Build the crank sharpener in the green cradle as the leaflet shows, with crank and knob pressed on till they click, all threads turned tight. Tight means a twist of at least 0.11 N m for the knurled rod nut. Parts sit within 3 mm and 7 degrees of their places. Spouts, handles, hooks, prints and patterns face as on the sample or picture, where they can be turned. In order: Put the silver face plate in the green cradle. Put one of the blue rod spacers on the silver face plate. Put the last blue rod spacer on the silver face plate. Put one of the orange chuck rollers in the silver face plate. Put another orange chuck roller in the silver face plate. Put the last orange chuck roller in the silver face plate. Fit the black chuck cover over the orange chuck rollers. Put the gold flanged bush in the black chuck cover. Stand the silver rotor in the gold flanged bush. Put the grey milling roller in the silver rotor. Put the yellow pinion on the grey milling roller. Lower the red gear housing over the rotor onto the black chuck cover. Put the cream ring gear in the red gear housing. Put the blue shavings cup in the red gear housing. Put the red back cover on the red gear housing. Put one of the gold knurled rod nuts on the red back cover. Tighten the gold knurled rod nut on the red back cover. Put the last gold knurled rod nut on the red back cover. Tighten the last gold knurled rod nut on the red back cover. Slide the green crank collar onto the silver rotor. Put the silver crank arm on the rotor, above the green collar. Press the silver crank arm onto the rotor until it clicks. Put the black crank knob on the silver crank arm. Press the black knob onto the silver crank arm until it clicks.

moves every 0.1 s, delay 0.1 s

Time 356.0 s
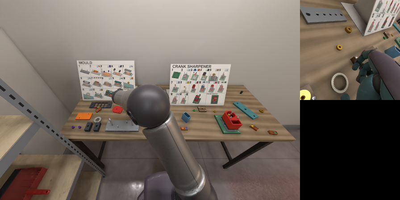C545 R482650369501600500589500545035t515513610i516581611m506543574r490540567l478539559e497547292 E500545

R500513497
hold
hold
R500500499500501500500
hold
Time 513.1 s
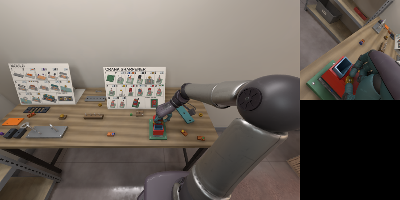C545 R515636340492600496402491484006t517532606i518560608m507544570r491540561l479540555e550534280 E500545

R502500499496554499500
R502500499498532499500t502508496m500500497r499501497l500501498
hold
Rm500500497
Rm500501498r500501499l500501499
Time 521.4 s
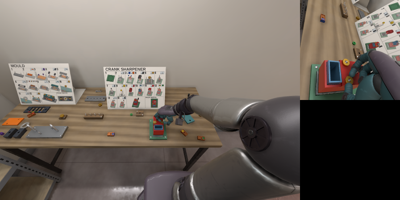C545 R515636340491600497414494551005t517532607i519560608m506544563r490541557l479540552e540530263 E500545

R500500499501489500500t500502499i500498499m500500501r501500500
R500499499502477501500t500499500i500501500m500499501l500499501
R499498499504458501500t500496501i500503500m500499501r500499501
R499498499505442502500t500494501i500505500
R499499499506431502500t500496500
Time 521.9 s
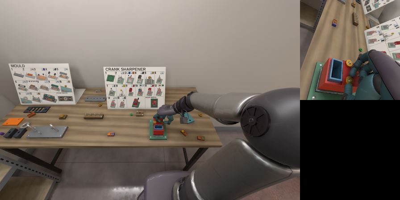C545 R515636340492600497404493526009t518529607i519562608m506544564r491541558l478540552e543531268 E500545

R500500499506426503500t500499499i499503500m500500504r500500503l501500502
R500500499506425503500m500500506r500500504l501498503
R500501499506424503500m500500506r500499504l500499504
R500501499506424502500m500500506l500500503
R500501499506428502500r500500502l500501503
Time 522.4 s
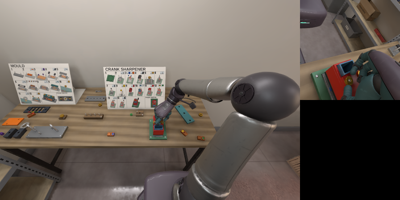C545 R515636339491600497427492433013t518527607i518566608m506543570r491540562l479538556e554538289 E500545

R500500499504447501500r500500502l500501503
Rm500500501l500500502
R500499499501488500500r499500502
hold
hold
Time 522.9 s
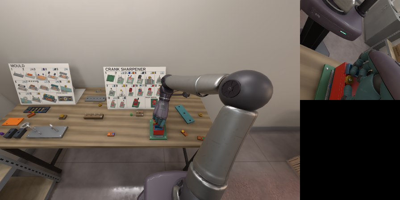C545 R514636339492600497475495403013t518527606i518566608m506543574r490540565l478539559e553543299 E500545

Rr500501501
R501500499t500505500i500495500
R501500499500502500500
R501500499499505500500i501495500
R501500499499512500500t500502500i500499500
R501500499498521500500t500499500i500499499
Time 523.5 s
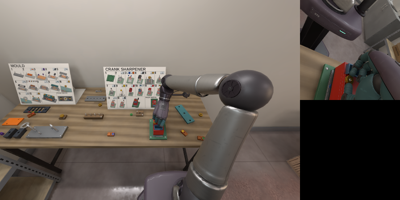C545 R514636339491600497472494404006t518532607i518562609m506543574r490540566l478539559e553543299 E500545

R501500500497538499500t500500499i500496498r500500499
R501500500496555498500t501504497i501493496m500500497r500500497l501500497
R501499500494568498500t501507496i502491496
R502499501494574498500t501505498i501494498m500500497r500500497
R502499500493576498500t501506497i501494497m500500497r500500497l501501497
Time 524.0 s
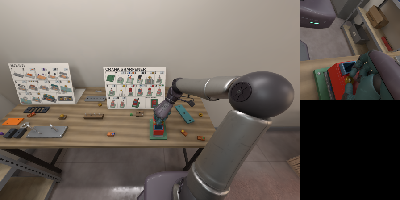C545 R514636339492600497422492438005t517531606i518560607m506543571r490540563l479539557e554539292 E500545

R502499500493577498500i501493497m500500497
R502499500493577498500t501508496i501491496m500500497r500500497
R502500499494574498500m500500497r500501497l500500498
R502500499496554498500
R502500499498532499500m500500497r500501497l500500498
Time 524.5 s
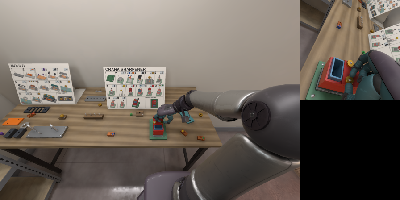C545 R515636340491600496406493534005t517532607i518560608m506543566r490541559l479540553e545532271 E500545

R501500499
Rt501507496i501493497m500501498r500501498l500501499
Rt501504497i501495498l500501499
Rt501503498i501496499m500502499r499502499
R500500499500498500500i501497499m500501500r500501500
R500499499501489500500t500501500i500499500m500499500r500500501
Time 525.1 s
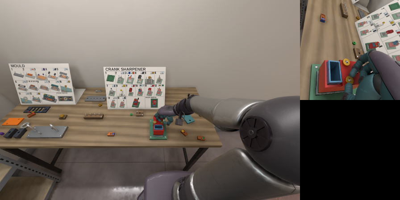C545 R515636340491600497414494551006t517532607i518560608m506544563r490542556l478541551e540530263 E500545

R499499499502477501500t500499500i500501500r500499500
R499498499504458501500t499496501i499503500r500499500
R499498499505442502500t499495500i499505500
R499499500506431502500
R500499500506426503500t500499499m500500503r500500502l500499501
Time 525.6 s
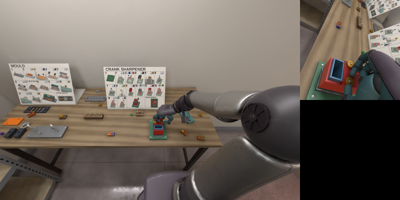C545 R515636340492600497402492517010t517528607i518564608m506544563r490542557l478541551e546532272 E500545

R500500499506425503500m500500506r500500504l500499503
R501501498506425503500m500500506r500499503
R501501498506425502500m500500506r500499506l501499506e502521547
R500501498506428502500m500500505
R500500499504447501500r500500504
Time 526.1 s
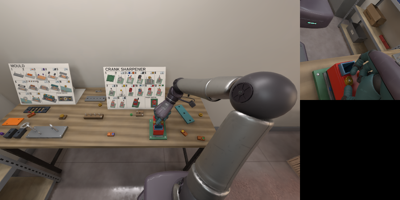C545 R514636339491600497434492425013t517527606i517566608m506543570r490541561l478539555e554540292 E500545

R500500499502469501500m500500502r500500502l500500502
Rr500500502
hold
hold
hold
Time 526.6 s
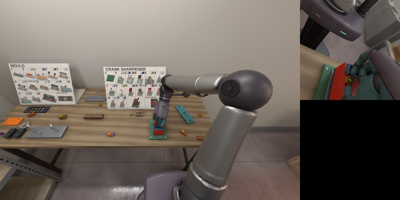C545 R515636339491600497475494403013t517527606i517566608m506543574r490540566l479539559e553543299 E500545

R500500499500502500500t501505500i501494500
R500500499500505499500
R501500499499512499500i501494500
R501499500498521499500t500502500i500499500
R501499500497538499500t500499499i500498498
R501500501496555498500t501502498i501495497m500500498r500500498l500500499
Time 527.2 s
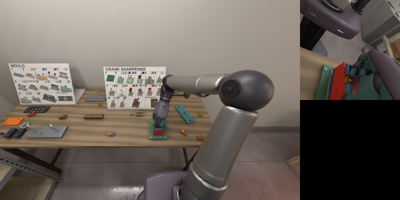C545 R514636339492600496466494406006t517531607i518561609m506543574r490540566l479539559e553542298 E500545

R501500500495568498500t501505497i502491496m500500497r500500497l501500497
R502499501494574498500t501507497m500500497
R502499500493577498500t500508496i501491496m500500497r500500497l501501497
R502500500493577498500m500500497r500500497
R502500499494578498500t501508496m500500497l500500498
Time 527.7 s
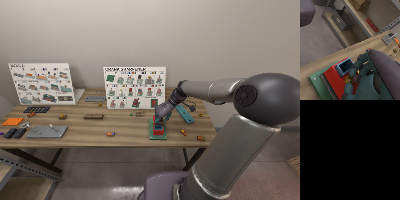C545 R514636340492600497407491464005t518531606i519560608m506543570r491540563l479539556e552536284 E500545

R502500499494574498500m500500497r499500497l500500498
R502500499496554499500
R502500499498532499500m500500497r500501497l500501498
R501500499499513500500
hold
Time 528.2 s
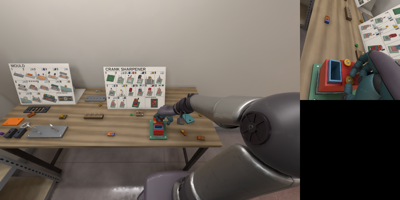C545 R515636340491600497412494548005t518532607i518560608m506543566r490541559l479540553e540530265 E500545

Rm500501498r500501498l500501499
hold
R501500499500498500500t500506497i501493497m500501499
R500499499501489500500t500502499i500498499m500500501r500500501
R500499499502477500500t500499500i500501500m500499501r500499501l500499501
R499498499504458501500t500496501i500503500m500499501
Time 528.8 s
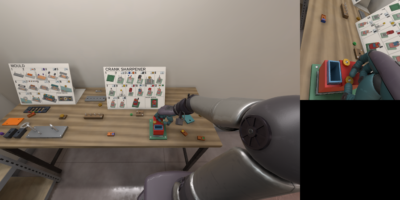C545 R515636340491600497413494549006t518532607i518560608m506544563r490542557l478541552e540530264 E500545

R499498499505442502500t500494501i500505500
R499499499506431503500t500496500
R500499499506426503500t499499499i499503500m500500505r500500502l500500502
R500500499506425503500m500500506r499501504
R500501499506425503500m500500506r500499506l501499505
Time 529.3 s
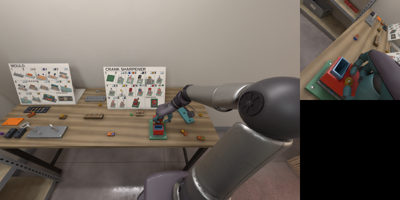C545 R514635340492600497403491477013t518526607i518565608m506543565r490541558l478540553e550535281 E500545

R500501499506425502500m500500505
R501501498506428502500m500500504r500499504l501499504
R500500499504447501500l500500502
R500500499502469501500r500500502
Rl500500501
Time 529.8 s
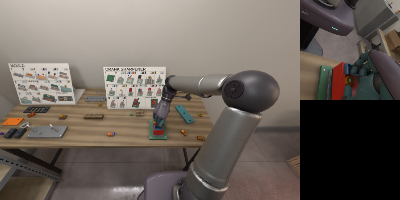C545 R515636339491600497465494407013t517527607i517566608m506543573r490540565l479539559e554542297 E500545

hold
hold
hold
R501499499500502500500t500505500i501495500
R501499499500505500500
R501500499499512500500i500495500
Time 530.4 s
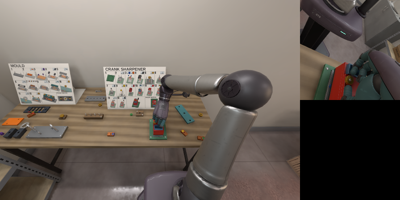C545 R514636339491600496475494403011t517528607i517565608m506543574r490540566l479539560e553543299 E500545

R501500499499521499500t500502500i500494500
R501500500497539499500t500498499i500499499
R501500501496555498500t501501498i501497497r500500499l500500499
R501500501494568498500t501505497i501494496m500500497r500500497l500500497
R501499501493574498500t501507497i501492496l501500497
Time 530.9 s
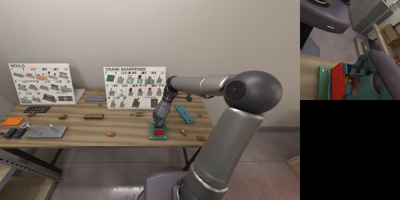C545 R515636339491600497443493418007t517530606i518561608m506543574r490540566l479539559e554541295 E500545

R502499500493576498500m500500497r500500497
R502499500493577498500t501507497i502491496m500500497r500500497l501501498
R502500500494577498500m500500497r500500497l501500498
R502500499494573498500m500500497r500500497l500500498
R502500499496554498500i501491496m500500497r500500497l500500498
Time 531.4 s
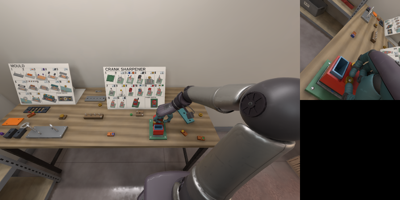C545 R515636340491600496400492505005t517532606i519560608m507543569r490540561l479540555e548533275 E500545

hold
R501500499499513500500m500500497r500501498l500501498
R501500499500504500500t501506497i502492497
Rt501507496i502491496m500501498r499501498
Rt500504497i501494497r499501499l500501499
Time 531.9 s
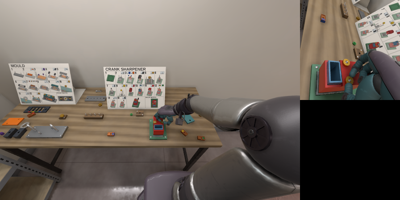C545 R515636340491600497414494551005t518532607i518560608m507543564r491540558l479540552e540530263 E500545

R500500499500498500500t500503498i500495498
R500500499501489500500t500501499i500498499r501500500
R500499499502476501500t500499500i500501500m500499501r501499501l500499501
R499499499504458501500t500496501i500503500
R499498499505442502500t500494500i500505500
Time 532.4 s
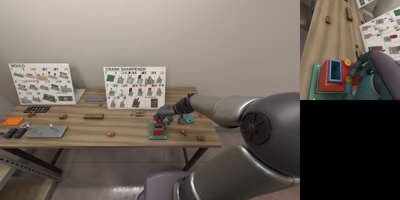C545 R515636340491600497408493539006t518531607i518561608m507544564r491540557l478541552e541531265 E500545

R499499499506431502500
R500499499506426503500t500499499i500503500m500500504r499500503l500500502
R500500499506425503500t499501500i499502500m500500506r499500504
R501501499506425503500i499501500m500500506r500499504l501499505
R500501499506425502500m500500505r500501504
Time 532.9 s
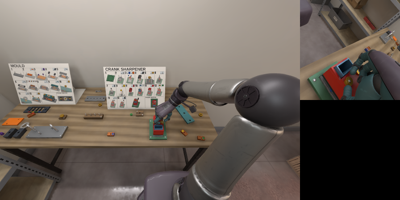C545 R514635339491600497415491449013t518527607i518566608m507543569r490540561l478540554e553536285 E500545

R500501498506428502500m500500504r500501504l501499504
R500500499504447501500l500500502
R500500499502469501500r500500502
Rm500501501l500500501
hold
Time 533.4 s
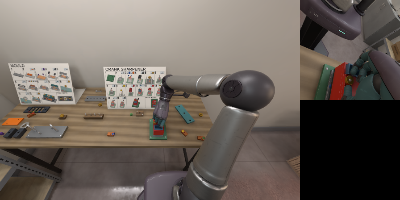C545 R515636339491600497474495404013t517527607i517567608m507543574r490540566l479539559e554543299 E500545

hold
hold
R501499499500502500500t500505500i500495500
R501499499500505500500
R501499499499512499500i501495500
R501500499498521499500i501495500
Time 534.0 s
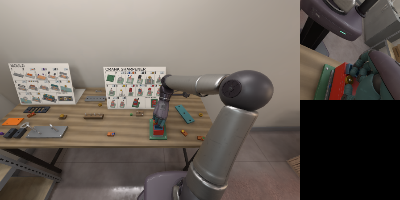C545 R514636339491600497474494404008t517531607i518563608m507544574r490540566l479539560e554543299 E500545

R501500500497538499500t500497500i500497500e500491483
R501500500496555498500t501500498i500497498m500500499r500500499l500500499
R501500501495568498500t501504497i501495497m500500497r500500497l500500497
R501499501494574498500t501508496i501493496l501500497
R502499501493576498500m500500497r500500497
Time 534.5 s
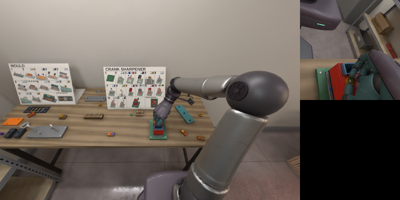C545 R514636339492600497429492430007t517531606i518560608m507544573r490540565l479539559e554539292 E500545

R502499500493577498500t501508497i502491496m500500497r500500497l501501497
R502499500493577498500m500500497
R502499500494573498500m500500497r500500497l500500498
R502500499496554498500m500500497r500500497l500500498
R502500499498531499500
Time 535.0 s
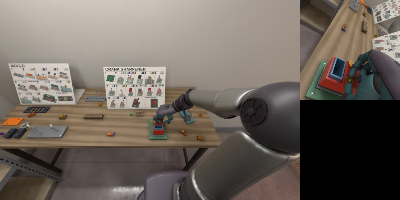C545 R515636340491600496404493525006t518531607i519560608m507544568r490540560l479540554e544531270 E500545

Rm500500497r500501498l500501498
R501500499
Rm500500497r499501498
hold
Rt501508496m500501498r499501499l500501499
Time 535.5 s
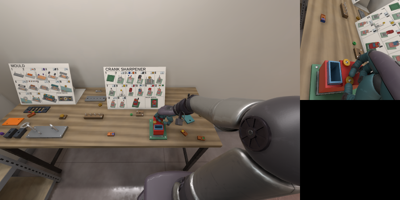C545 R515636340491600497414494551006t518532607i519560608m507544564r490541557l479541552e540530263 E500545

R501500499500500500500
hold
Rr500502499
R500500499501494500500t500504498i500495498r500501500
R500499500502484501500t500499500i500499500r500499500
R500499500503470501500t500498500i500502500
R499498500503457502500t500495501i500505500
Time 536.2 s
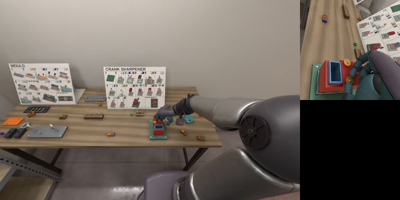C545 R515636340492600497412494546006t518531607i518560608m507545562r490542556l478542551e540530265 E500545

R499499500504447502500t500495502i500505500
R499500499505442502500t500498500i500505500m500499503r500499502l500499502
R500501499505440502500i499502500m500498507r500499506l500499503
R500501498505439502500i499501499m500499509l501497504
R501501499504449502500l501499505
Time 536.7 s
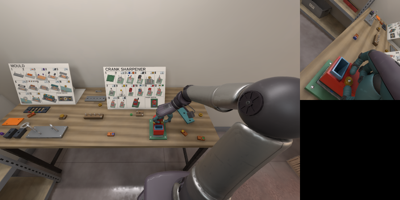C545 R515636340491600497402491481013t518527607i518567608m507544566r490540559l478541553e550534280 E500545

R501501499502467501500m500500505r500500502l500500503
Rr500500502l500500503
R500500499r500500502
Rr500500502
Rr500500502l500500501
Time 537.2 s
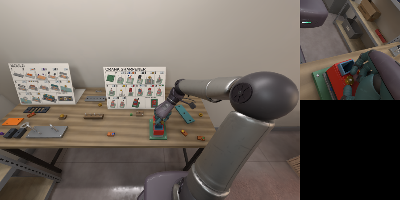C545 R515636339492600497421491439013t518527607i518567608m507543574r490540564l478539558e554538290 E500545

hold
Rt500505499i500495500
R501499499
hold
Rt500502500i501495500
Rt500500499i501497499l501500500
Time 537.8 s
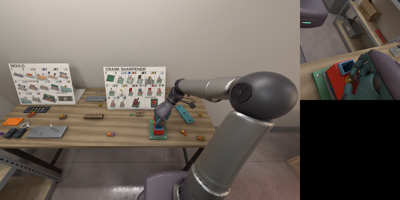C545 R515636340492600496421491439007t518531606i518563608m507543574r490540566l478539559e554538290 E500545

Rt500505497i501492496m500501498r500500498l501500498
Rt501512494i502488493m500500497r500500497
Rt501513494i502488493m500500497l501500497
Rt502515493i503485492m500500497r500500497
Rm500500497r500500497l501501498
Rm500500497l500500498
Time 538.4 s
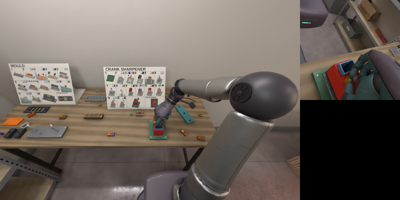C545 R515636340492600496421491440005t518532606i518561608m507543570r490540563l479539556e554538290 E500545

R501500499500502500500m500500497r500500497l500500498
R501500499500507500500
R501500499499515500500m500500497r500501497l500501498
R501500499498524500500
R501500499497533499500
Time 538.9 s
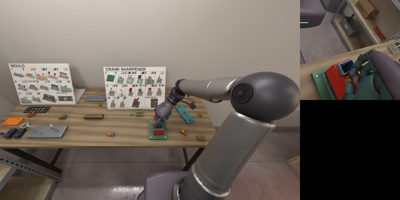C545 R515636340492600497417491444005t517532606i519561608m507544566r490540559l479540553e553538289 E500545

R501500499497532499500t503515492m500501498r500501499l500501499
R501500499498523499500
hold
Rr499501499l500501499
hold
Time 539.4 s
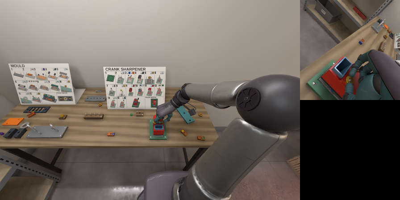C545 R515636340492600496403491476005t516532606i519561608m507544563r490541557l478541552e551535282 E500545

hold
hold
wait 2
R501500500499511500500
R501500500499521500500
R501500500499522500500
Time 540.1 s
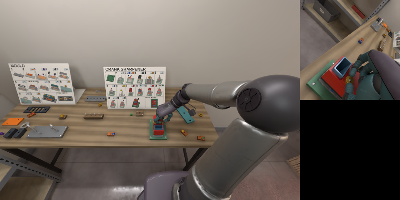C545 R515636340492600496403491478005t516532606i519561608m507545563r490542556l478542551e551535281 E500545

R501500499
hold
hold
Rt505515492r500501499
hold
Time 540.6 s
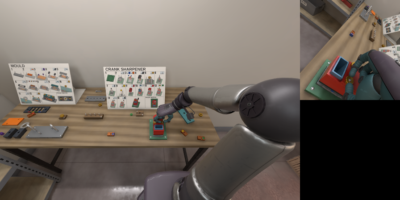C545 R515636340491600497400491497005t516532606i519561608m507545563r490542556l478542551e549533277 E500545

hold
hold
R501500499499511500500
R501500499498522499500
R501500499497532499500
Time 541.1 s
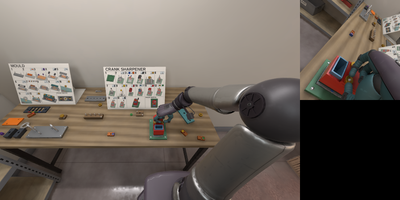C545 R515636340491600497400491499006t518532606i519561608m507545563r490543556l478542551e548533276 E500545

R501500498497533499500
R501500499498526499500
hold
hold
hold
